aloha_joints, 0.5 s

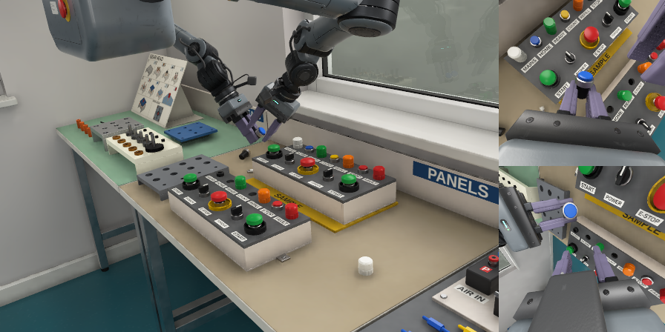R joints 71 30 -101 102 -49 9 129, 343 17 206, -31 53 -79, 40 -68 -61, 43. L joints 65 52 -110 118 -23 -26 -105, 379 102 158, 27 -48 -84, -84 -53 3, 20. Torso joints 589. Base. Camera -312 -1019 601, 47 80 -37, 84 -54 -10
[1.143, 0.909, -1.920, 2.066, -0.398, -0.452, -1.833, 0.22, 1.246, 0.521, -1.758, 1.789, -0.864, 0.165, 2.245, 0.46, 0.589, 0.000, 0.000, 0.000]

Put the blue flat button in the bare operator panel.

[0.944, 0.902, -1.973, 2.147, 0.028, -0.532, -2.181, 0.00, 1.243, 0.524, -1.756, 1.788, -0.862, 0.164, 2.248, 0.46, 0.589, 0.000, 0.000, 0.000]
